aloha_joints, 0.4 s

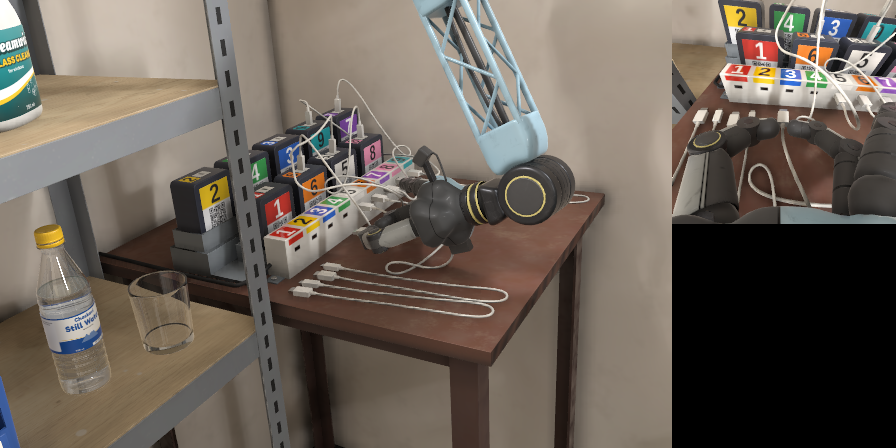R joints 18 93 1 116 -9 -98 82, 617 -120 51, 93 -13 -35, -12 -99 4, 8, tips 0 -18 158, 30 121 160, 0 14 160, -30 125 156. Torso joints 821. Base. Camera 191 822 484, 43 -82 -37, -90 -43 -9
[0.314, 1.619, 0.023, 2.027, -0.161, -1.705, 1.424, 0.05, 0.000, -0.018, 0.158, 0.030, 0.121, 0.160, 0.000, 0.014, 0.160, -0.030, 0.125, 0.156, 0.821, 0.000, 0.000, 0.000]

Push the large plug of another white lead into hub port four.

[0.313, 1.616, 0.024, 2.017, -0.160, -1.685, 1.424, 0.00, 0.000, -0.004, 0.150, 0.030, 0.122, 0.160, 0.000, -0.008, 0.146, -0.030, 0.126, 0.156, 0.821, 0.000, 0.000, 0.000]
